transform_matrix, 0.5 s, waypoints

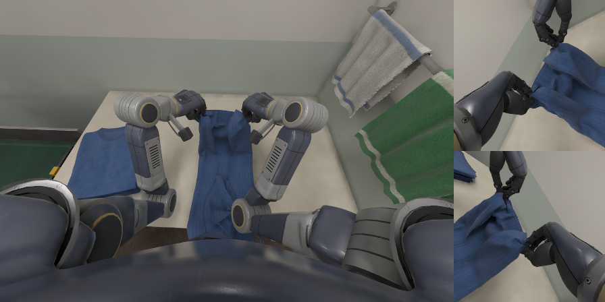R 472 -61 1039, 32 3 -95, 74 62 27, 0, tips 16 43 122, 22 58 126, 4 58 125, -13 52 122, -28 54 109. L 472 124 1039, 33 -1 -95, -75 60 -27, 0, tips 15 -45 122, 20 -59 126, 4 -55 125, -13 -50 122, -28 -53 109. Base. Head 3 60. Camera 99 4 1448, 50 2 -87, 5 -100 0
right matrix: -0.594 0.736 0.325 0.472 0.784 0.621 0.026 -0.061 -0.183 0.270 -0.945 1.039; gripper: 0.000; thumb: 0.016 0.043 0.122; index: 0.022 0.058 0.126; middle: 0.004 0.058 0.125; ring: -0.013 0.052 0.122; little: -0.028 0.054 0.109
left matrix: -0.575 -0.750 0.326 0.472 -0.796 0.605 -0.013 0.124 -0.187 -0.267 -0.945 1.039; gripper: 0.000; thumb: 0.015 -0.045 0.122; index: 0.020 -0.059 0.126; middle: 0.004 -0.055 0.125; ring: -0.013 -0.050 0.122; little: -0.028 -0.053 0.109
base: 0.000 0.000 0.000
head: 0.049 1.050

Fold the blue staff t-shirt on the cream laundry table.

right matrix: -0.595 0.736 0.323 0.470 0.783 0.621 0.025 -0.061 -0.182 0.268 -0.946 1.040; thumb: 0.018 0.064 0.112; index: 0.020 0.042 0.119; middle: 0.004 0.050 0.121
left matrix: -0.576 -0.750 0.325 0.470 -0.795 0.606 -0.013 0.124 -0.187 -0.266 -0.946 1.041; thumb: 0.019 -0.067 0.112; index: 0.020 -0.040 0.119; middle: 0.004 -0.048 0.121; ring: -0.013 -0.051 0.122; little: -0.027 -0.054 0.109
base: 0.000 0.001 0.000
